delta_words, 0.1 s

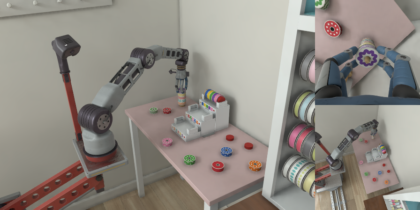R 122 732 1731, -1 100 1, 40 0 92, 43, tips 19 -29 146, 18 29 146, -18 30 146, -18 -30 146. Base. Camera 856, -3 44 90, 100 6 0

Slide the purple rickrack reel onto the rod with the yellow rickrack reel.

R up 10 open 4t500497500i500503500m500503500r500497500
